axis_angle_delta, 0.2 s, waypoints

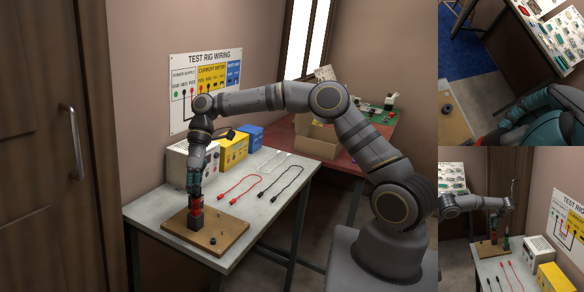R 530 37 140, 0 -1 -100, -16 99 -1, 21, tips 12 21 104, 20 54 105, 5 54 105. Base. Camera 206 676 559, 36 -85 -38, -91 -40 5

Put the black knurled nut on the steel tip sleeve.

position: 0.0 -0.1 -0.1; rotation: 0.01 -0.01 -1.00 32.0; gripper: 0.5; thumb: 0.1 0.9 -0.2; index: -0.1 -0.4 -0.1; middle: 0.0 -0.4 -0.1
base: 0.0 0.0 0.0
